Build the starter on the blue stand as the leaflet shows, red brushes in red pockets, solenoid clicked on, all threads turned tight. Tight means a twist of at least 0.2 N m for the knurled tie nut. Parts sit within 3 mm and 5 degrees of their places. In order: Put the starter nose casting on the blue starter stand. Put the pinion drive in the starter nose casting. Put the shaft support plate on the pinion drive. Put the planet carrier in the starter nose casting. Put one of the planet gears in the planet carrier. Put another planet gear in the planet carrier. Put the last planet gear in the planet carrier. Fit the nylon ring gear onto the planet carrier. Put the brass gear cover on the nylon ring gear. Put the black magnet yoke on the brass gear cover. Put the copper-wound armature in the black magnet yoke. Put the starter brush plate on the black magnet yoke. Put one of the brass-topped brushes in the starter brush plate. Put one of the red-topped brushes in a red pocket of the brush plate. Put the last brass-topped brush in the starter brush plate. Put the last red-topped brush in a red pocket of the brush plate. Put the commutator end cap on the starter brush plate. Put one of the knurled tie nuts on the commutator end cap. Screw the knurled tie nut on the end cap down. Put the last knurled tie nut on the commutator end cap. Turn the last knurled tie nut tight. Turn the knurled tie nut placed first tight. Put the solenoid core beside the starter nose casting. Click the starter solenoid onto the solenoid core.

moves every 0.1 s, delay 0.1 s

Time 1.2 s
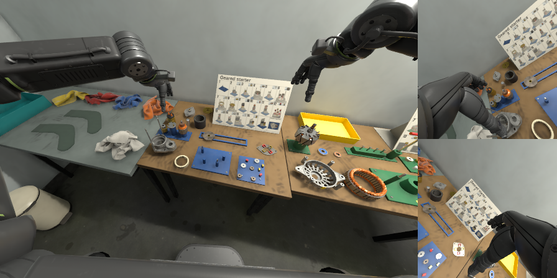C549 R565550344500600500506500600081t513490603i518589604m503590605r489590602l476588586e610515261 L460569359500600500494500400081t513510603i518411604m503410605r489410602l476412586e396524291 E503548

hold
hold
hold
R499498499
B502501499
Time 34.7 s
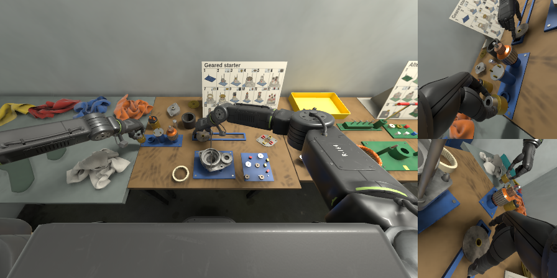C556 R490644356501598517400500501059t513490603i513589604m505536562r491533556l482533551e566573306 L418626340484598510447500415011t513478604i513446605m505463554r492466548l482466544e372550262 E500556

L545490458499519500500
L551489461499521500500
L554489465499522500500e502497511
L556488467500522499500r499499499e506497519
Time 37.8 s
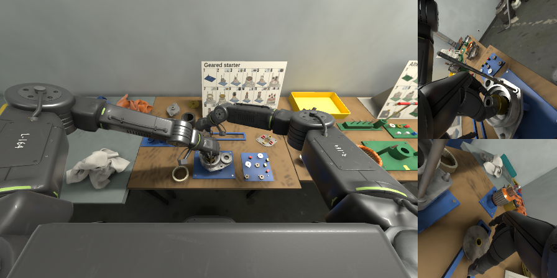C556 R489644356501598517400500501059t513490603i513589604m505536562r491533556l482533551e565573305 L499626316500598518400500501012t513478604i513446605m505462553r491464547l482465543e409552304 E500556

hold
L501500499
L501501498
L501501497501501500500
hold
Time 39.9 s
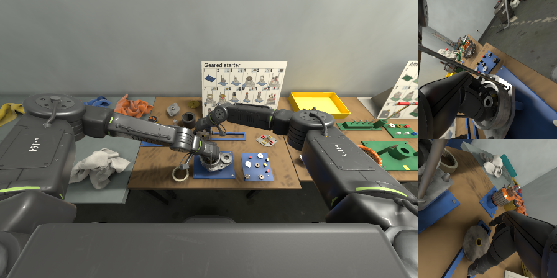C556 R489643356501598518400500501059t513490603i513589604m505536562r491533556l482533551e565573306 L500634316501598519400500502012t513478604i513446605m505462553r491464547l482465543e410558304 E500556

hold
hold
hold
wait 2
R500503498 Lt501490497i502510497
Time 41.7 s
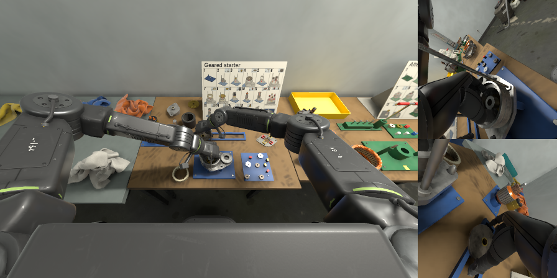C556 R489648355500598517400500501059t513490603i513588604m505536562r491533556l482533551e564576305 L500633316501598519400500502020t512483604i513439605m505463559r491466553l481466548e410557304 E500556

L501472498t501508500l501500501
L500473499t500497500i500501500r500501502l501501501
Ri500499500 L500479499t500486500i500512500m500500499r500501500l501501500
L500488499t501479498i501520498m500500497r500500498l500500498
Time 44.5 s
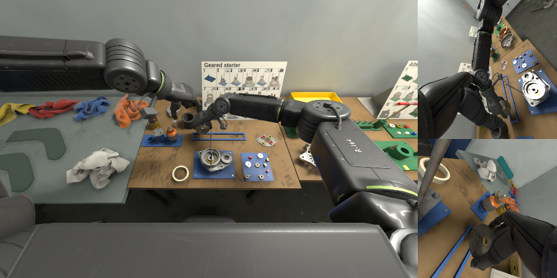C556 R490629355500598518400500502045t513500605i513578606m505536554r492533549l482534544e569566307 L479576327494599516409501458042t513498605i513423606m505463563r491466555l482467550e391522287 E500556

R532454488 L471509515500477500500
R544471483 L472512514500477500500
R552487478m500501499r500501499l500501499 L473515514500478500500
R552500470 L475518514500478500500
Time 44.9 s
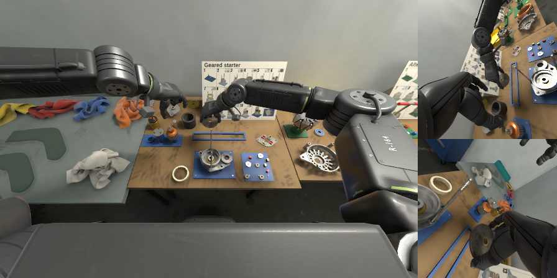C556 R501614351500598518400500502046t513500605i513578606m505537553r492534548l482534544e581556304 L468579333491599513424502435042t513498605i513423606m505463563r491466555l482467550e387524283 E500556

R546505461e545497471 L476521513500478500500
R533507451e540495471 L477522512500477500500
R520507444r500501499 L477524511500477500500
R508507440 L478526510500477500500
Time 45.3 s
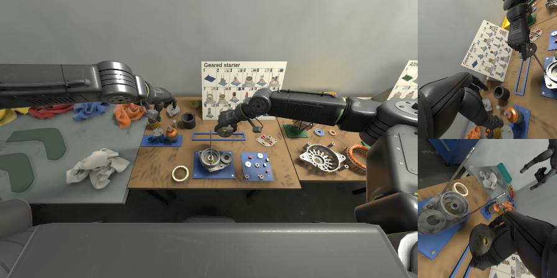C556 R515616337500598518400500502046t513500605i513578606m505538552r492535547l481535543e598555294 L459587338488599510445502417042t513498605i513423606m505463563r491466555l482467550e384528282 E500556

R495507442 L480527510500478500500
R476505452 L481528510500478499500e504509508
R461506465 L481528511500477499500e506510510
R455511481 L480528511500477500500
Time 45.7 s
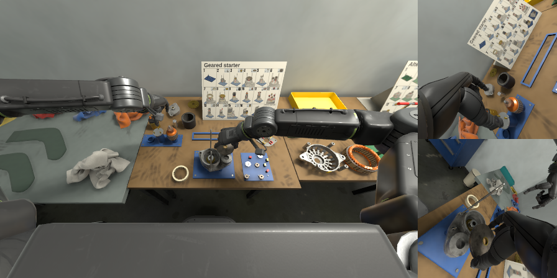C556 R512618319500598517400500502046t513500605i513578606m505538552r492536547l481535543e603555289 L452596342487599506470502405042t513498605i513423606m505463563r491466555l482467550e385532284 E500556

R460516492 L480528510500477500500
R475519497 L480528509500478500500
R489517498 L481527509500478500500
R498511498 L482527509500478500500
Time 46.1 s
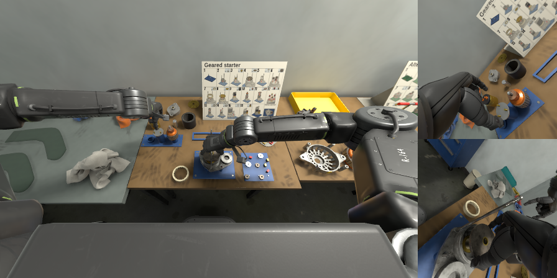C556 R500624316501599517400501502046t513500605i513578606m505538552r492536547l481535543e594561296 L445607346487599501498501400042t513498605i513423606m505463563r491466555l482467550e387537287 E500556

R501506498 L482527509500478500500
R501502499 L482528509500477499500e510512512
L483527508500480499500
R500500499 L489525506500487500500
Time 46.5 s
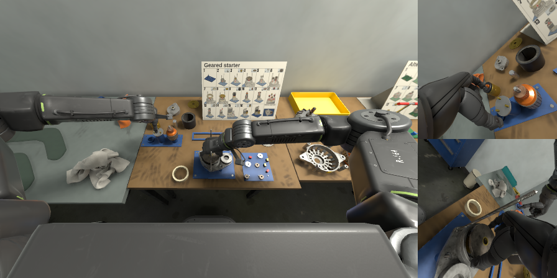C556 R499627316500599517400500502046t513500605i513578606m505538552r492536547l481535543e593564296 L438617349488599497525500403042t513498605i513423606m505463563r491466555l482467550e389542290 E500556

L494521503
L498513500
L499507499
hold
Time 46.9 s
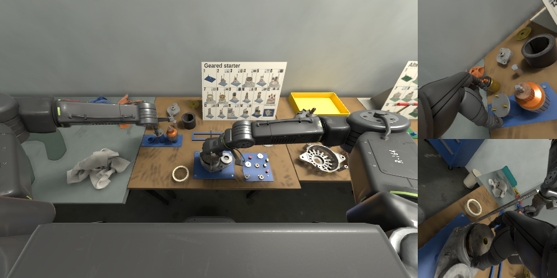C556 R499627316500599517400500502046t513500605i513578606m505538552r492536547l481535543e593564296 L436624351488599496533500406042t513498605i513423606m505463563r491466555l482467550e392546293 E500556

hold
hold
L501499499500499500500
hold
hold
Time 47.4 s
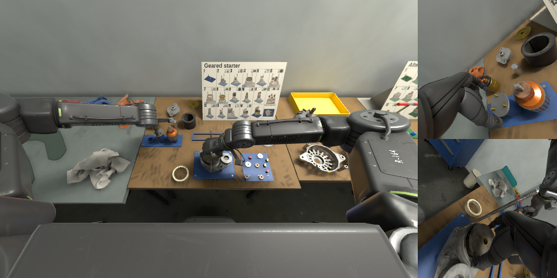C556 R499627316500599517400500502046t513500605i513578606m505538552r492536547l481535543e593564296 L436625351488599496533500406042t513498605i513423606m505463563r491466555l482467550e392547293 E500556

R501499498 L500499499
Rt502525499
hold
hold
R500499499501500500500
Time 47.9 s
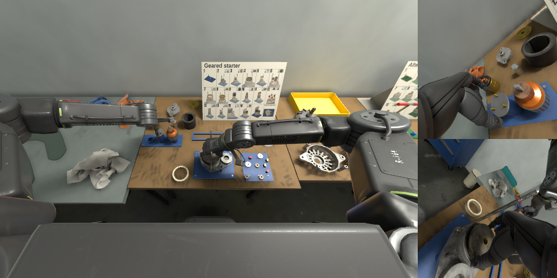C556 R499627316500599517400500502046t513500605i513578606m505538552r492536547l481535543e593564296 L436625351488599496534500406042t513498605i513423606m505463563r491466555l482467550e392547293 E500556

R500499498503500501500
R500498498504499502500
hold
R501499498
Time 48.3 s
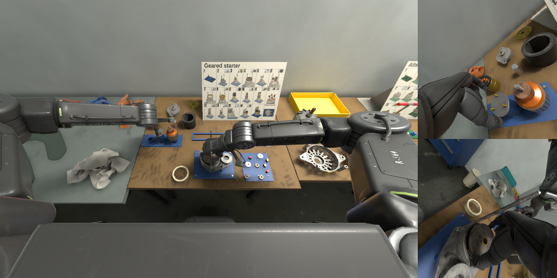C556 R499627316499598519400499502046t514500605i513578606m505538552r492536547l481535543e593565295 L436625351488599496534500406042t513498605i513423606m505463563r491466555l482467550e392547293 E500556

R500502498
R500505499
R500506499
R501505499
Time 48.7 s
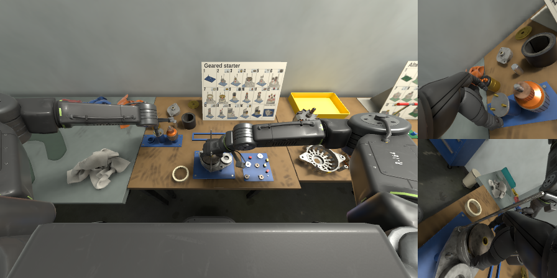C556 R499628315499598520400498501046t514500605i513578606m505538552r492536547l481535543e593565295 L436625351488599496534500406042t513498605i513423606m505463563r491466555l482467550e392547293 E500556

hold
R501504499
R500499500
hold
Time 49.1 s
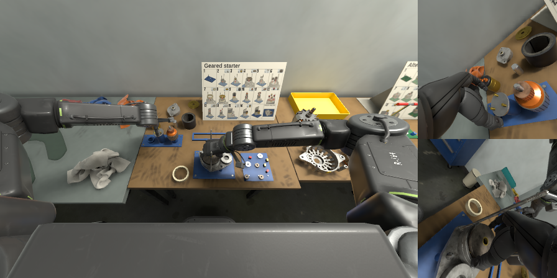C556 R499629316499598521400499501046t513499604i512578606m505538552r492536547l481535543e593566295 L436625351488599496534500406042t513498605i513423606m505463563r491466555l482467550e392547293 E500556

hold
hold
hold
hold
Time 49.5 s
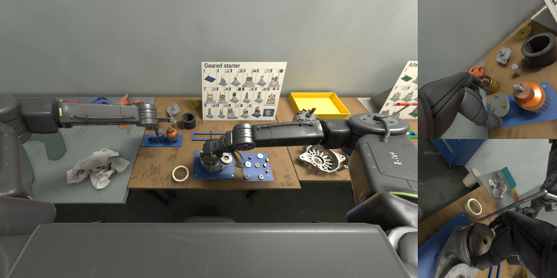C556 R499628316499598520400499501046t514499605i513578606m505538552r492536547l481535543e593565295 L436625351488599496534500406042t513498605i513423606m505463563r491466555l482467550e392547293 E500556

R501500499t500514501i501486501 L500508499
Rt500501500i500499500 L501516499500501500500
Rt500499500i500501500 L501520499
Rt500498500i500501500 L501517499
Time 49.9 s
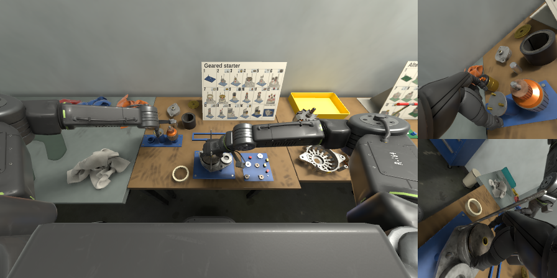C556 R499628316499598520400499501048t514498604i513579606m505538552r492536547l481535543e593565295 L436628351488599496533500406042t513498605i513423606m505463563r491466555l482467550e392548293 E500556

Rt500498500i500501500 L500510499
Rt500497500i500502500
Rt500494500i500506499m500499503r500499503l500500501
R500499499t500494499i500508498m500498506l501498504
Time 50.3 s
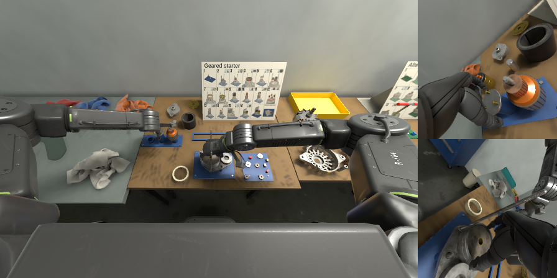C556 R499628316499598520400498501052t513495604i513581606m505538552r492536547l481535543e594565295 L436632351488599496533500406042t513498605i513423606m505463563r491466555l482467550e393551294 E500556

Rt499497500i500507498m500499507r500499506l500499503
R500496499t499500500i500502499m500499506r500500504l501498504
R500489498i500499500m500500504r500500502l500500503
R500479498m500500503r500500502
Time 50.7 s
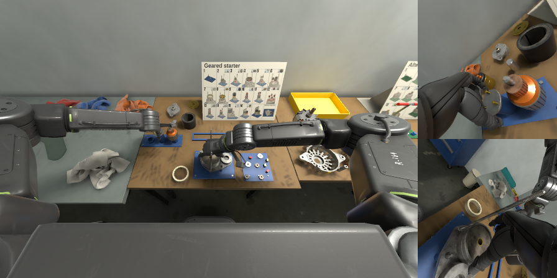C556 R499628316499598520400498501058t513491604i513588604m505536560r492534552l482533547e594565295 L436632351488599496533500406042t513498605i513423606m505463563r491466555l482467550e393551294 E500556

R500465499l500500501
R501453500l500500501
R500444499r500500502
R500441499
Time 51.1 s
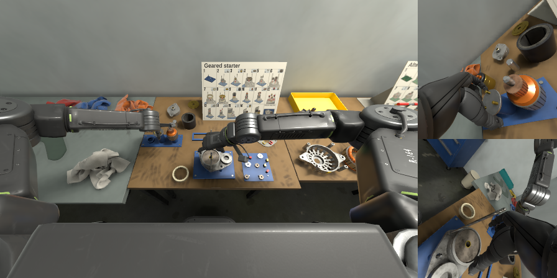C556 R499615316499598521400498501057t512492604i513586604m505536562r492534554l482533549e595560295 L436632351488599496533500406042t513498605i513423606m505463563r491466555l482467550e393551294 E500556

R500439498l501499501e504465501
R500439499e502464500 Le501499501
R500441499e500466500
R500446499
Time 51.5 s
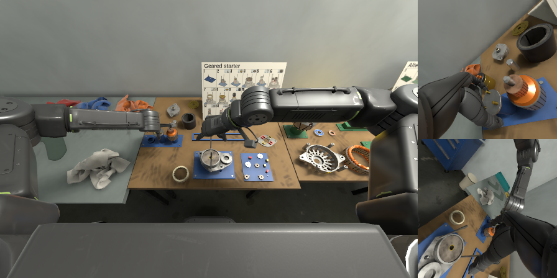C556 R499594316498598521400498501057t512492604i513586604m505536562r492534555l482533550e596547296 L436632351488599496533500406042t513498605i513423606m505463563r491466555l482467550e393551294 E500556

R500456499 L501499499
R500469499
R500483499
R500492499
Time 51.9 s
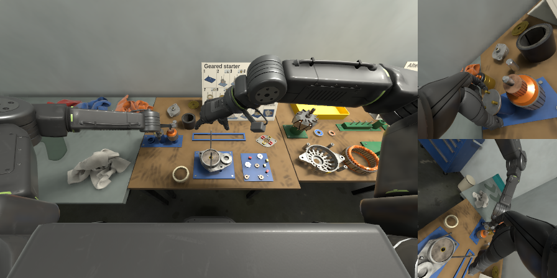C556 R499580316499598520400498501057t512492604i513586604m505536562r492534555l483533550e596539295 L436633351488599496533500406042t513498605i513423606m505463563r491466555l482467550e394551294 E500556

hold
hold
hold
R510504500499505500500t500507501i500491501 L500500499t500496500i500504500
R521508501497510501500 Lt500490500i500510500
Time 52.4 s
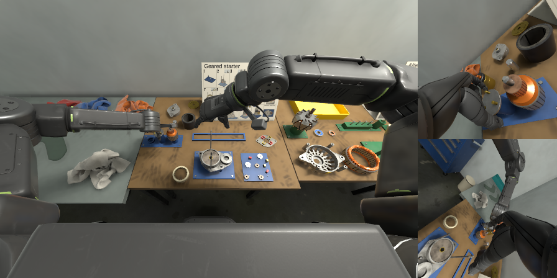C556 R499579316499598520400498501057t512492604i513586604m505536562r492534555l483533550e596539295 L436633351488599496533500406042t513498605i513423606m505463563r491466555l482467550e393551294 E500556

R534513503495515501500 L500500499t500490500i500511500
R542516504494518502500t500503500i500496500 Lt500491500i500509500
R547518504493520502500t500503499 Lt500501500i500501500
R548519504493521501500 Lt500495499i500507499m500500498r500500499l500500498
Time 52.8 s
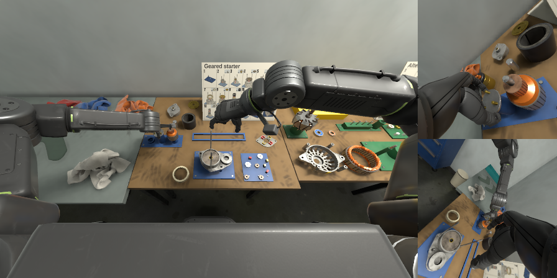C556 R511583317500599515402497520045t513499605i513577605m505536562r492534555l483533550e604542288 L436633351488599496533500406030t512490605i513432606m505463563r491466555l482467550e393551294 E500556

R547519504493521501500t500503500 Lt501488498i501513498m500500497r500500497
R547519505493521501500t500504500i500495500 Lt501486498i501514498
R546520504493521501500t500501500i499500500 Lt501482497i501518497m500500497l501500498
R544520504494520501500i500501500 L500496499i502518497m500500497r500500498
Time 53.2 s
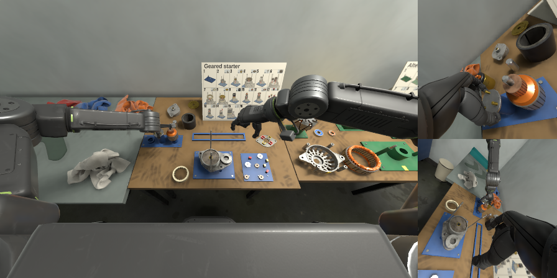C556 R528590318500600506411498545039t513503605i513573605m505536562r492534555l483533550e615546275 L436633351488599496533500406029t513490604i513433605m505463560r491466553l482467548e393551294 E500556

R533521503495515500500t500499500 L500488499r500500498l501500498
R520519501 L500476499m500500497r500500498l500500498
R508514500 L500461499r500500498
R502508499 L500450499
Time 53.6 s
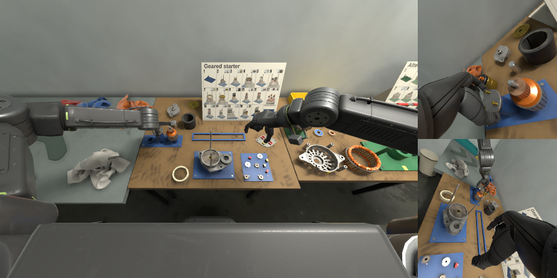C556 R539598319500600500419500559041t513503604i513576605m505536562r492534555l483533550e620549265 L436628351488599496533500406029t512489604i513433605m505463556r492467551l482467546e392549294 E500556

L501446498m500500498r500499498l500499498
R500501499 L504449497500502500500e494475492
Re500497502 L509461494500508500500
L514472491500514500500m500499498r500499499l500499499
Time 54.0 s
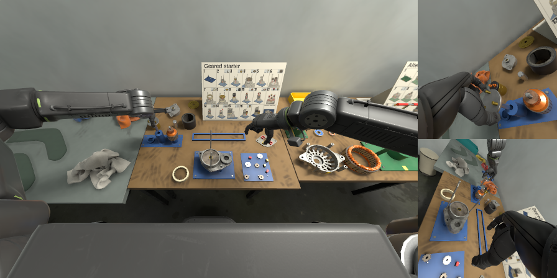C556 R539599319500600500419500559041t513503604i513576605m505536562r492534555l483533550e620549265 L437610351489599497532500405029t512489604i513433605m505463554r492466549l482466544e389541290 E500556

L518481489500519500500
L520485488500521500500
L521486487500522500500
L521487487500522500500r500499499
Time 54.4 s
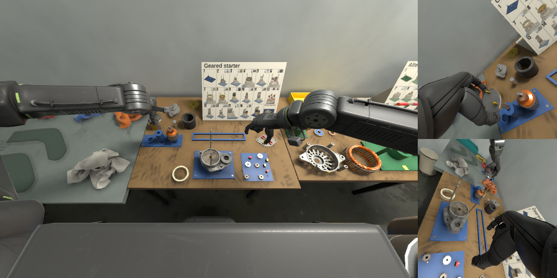C556 R539599319500600500419500559041t513503604i513576605m505536562r492534555l483533550e620548265 L443603347488599499509501400029t512489604i513433605m505462552r492465548l482465543e387537288 E500556

L522487486500522499500
L522487487500521499500
L522487487499521499500
L522489487499522500500e501492499
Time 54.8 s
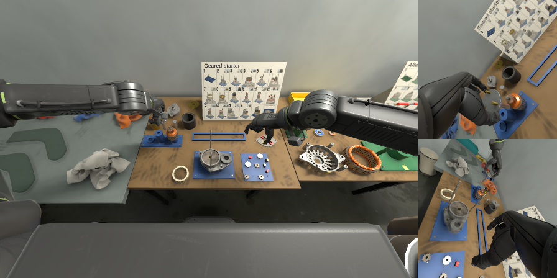C556 R539599319500600500419500559041t513503604i513576605m505536562r492534555l483533550e620548265 L451599343488599503483501402029t512489604i513433605m505462552r492464547l482465543e386536286 E500556

L522490486500522500500
L522491486500522500500
L523492485500522500500
L523493486500522499500
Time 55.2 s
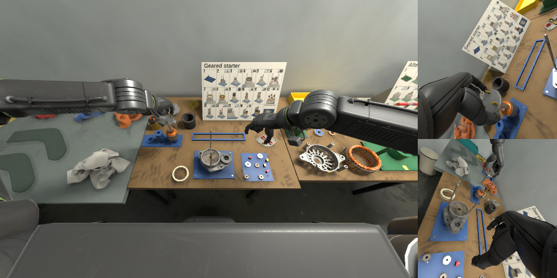C556 R539599319500600500419500559041t513503604i513576605m505536562r492534555l483533550e620548265 L459595338489599505457500410029t512489604i513433605m505462552r492464547l482465543e386533285 E500556

L523494486500522499500
L523495486500521499500
L523497486500521500500e507494506
L524499486500522500500e509494508
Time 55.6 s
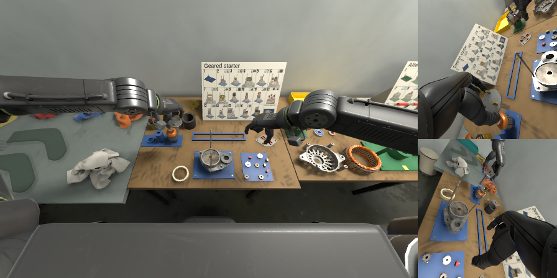C556 R539599319500600500419500559041t513503604i513576605m505536562r492534555l483533550e620548265 L467594334491599508434500425029t512489604i513433605m505462552r492464547l482465543e387532286 E500556

L524501486500522500500t502483498i501518497e509495509
L523502485500522499500e510498509
L522504485500521499500
L522505486499521499500
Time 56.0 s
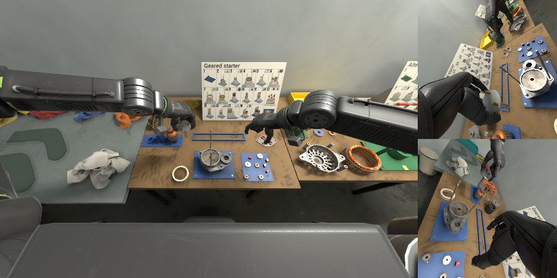C556 R539599319500600500419500559041t513503604i513576605m505536562r492534555l483533550e620548265 L476594329493599510416500445029t513489605i513433605m505462552r492464547l482465543e390530289 E500556

L522507486499522500500
L522508487500522500500
L522509487500522500500
L522509487500522499500
